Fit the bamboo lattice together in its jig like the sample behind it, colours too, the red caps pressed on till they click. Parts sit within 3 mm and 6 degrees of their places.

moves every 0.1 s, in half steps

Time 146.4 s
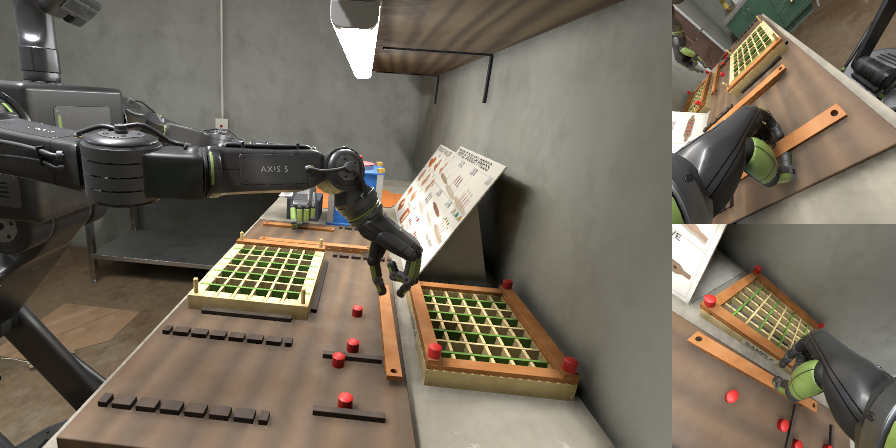C516 R528570412500600501600500494007t515531624i515563625m506543574r490540566l478539560e432521384 L478590551500600500508500600011t517472607i518434608m506457574r490460566l479461560e410536581

L498502499t500499500i500505500
Lt500498499i500505500
L497500500t500497500i500500501
L497500500t500499499i500502499l500500499
L497494500t501496498i501505498m500500497r500500497l501500498
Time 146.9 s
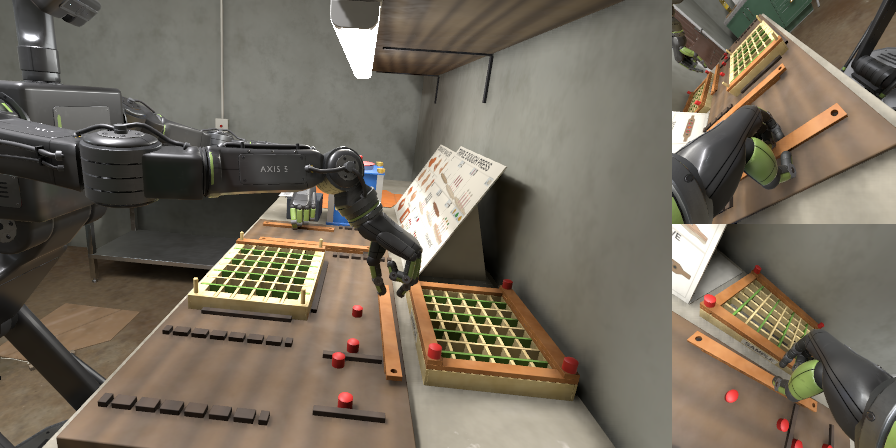C516 R528570412500600501600500494007t515531624i515563625m506543574r490540566l478539560e432521384 L478590550500600500508500600009t517471606i518437608m506457574r490460566l478461559e410536581

L498486499t501494497i502508497l501500497
L498470499i501507497m500500497r500500497
L497464498t500492497i501509496m500500497r500500497l501500497
L497474498m500500497r500500497
Lm500500497r500500497l501499498
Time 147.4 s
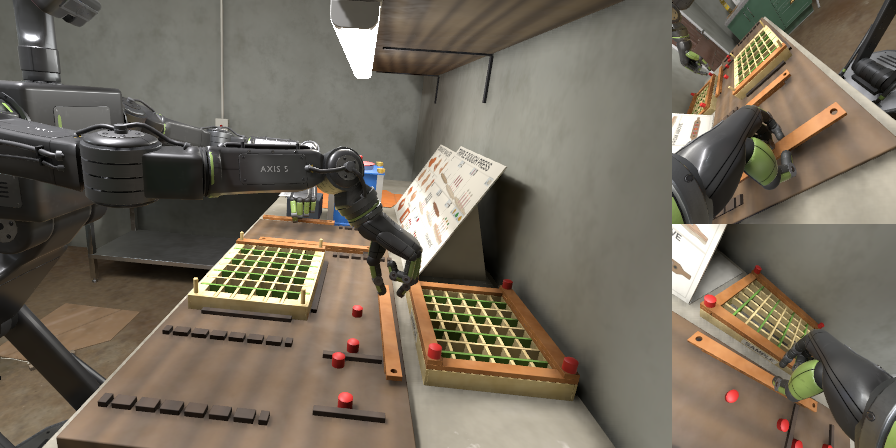C516 R528570412500600501600500494007t515531624i515563625m506543574r490540566l478539560e432521384 L478585551500600500508500600008t518470607i518437608m506457568r490460561l479461555e410535582

Lm500500497r500500497l500500498
hold
L498496493m500500497r500499498l500500498
L496490473
L494484449
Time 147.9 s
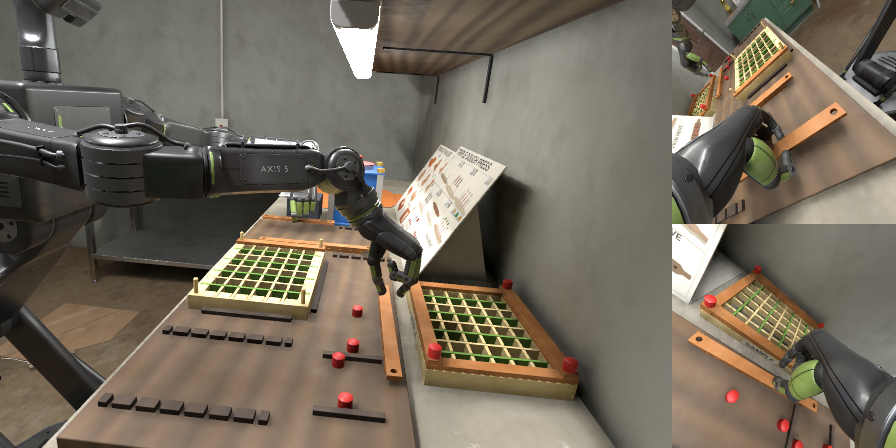C516 R528570412500600501600500494007t515531624i515563625m506543574r490540566l478539560e432521384 L477584548500600500508500600008t518470607i518437608m506457564r490460558l479461552e410535582

L491480421m500499498r499499499l500499499
L489474399
L487470385e524498483
L486468379m500499500r500499499l500499499
L486468376
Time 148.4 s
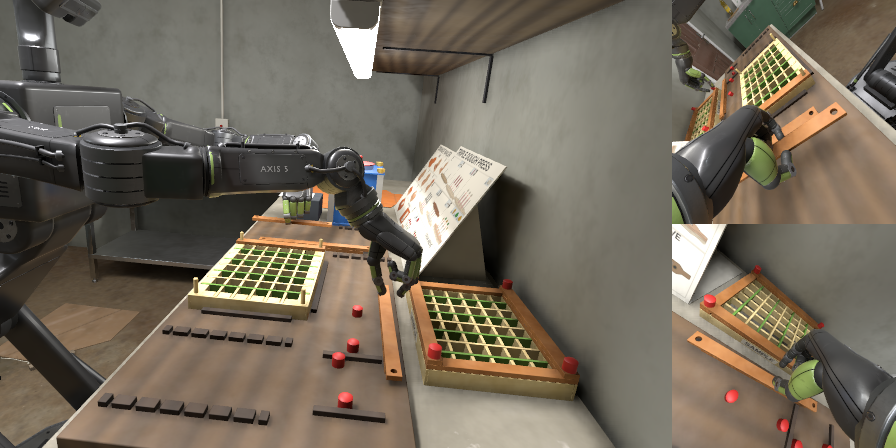C516 R528570412500600501600500494007t515531624i515563625m506543574r490540566l478539560e432521384 L475577518500600500508500600009t518470607i518437608m506455563r490458557l478459551e415535578

L488470378498500499500
L486474376
L485478375e551502446
L486486374e553502437
L486492374e552506429
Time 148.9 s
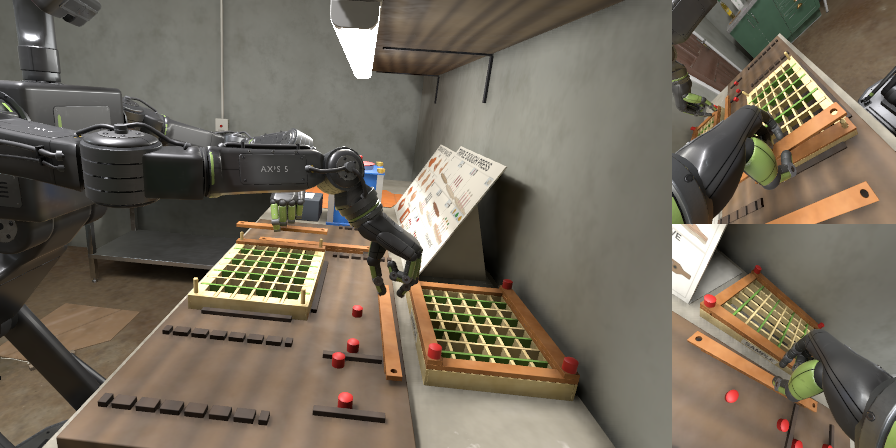C516 R528570412500600501600500494007t515531624i515563625m506543574r490540566l478539560e432521384 L472572484500600500508500600009t518470607i518437608m506455563r490458556l478459551e427536565

L486498374498502499500e550506422
L486498374
L485496375
L485498375
L486498376
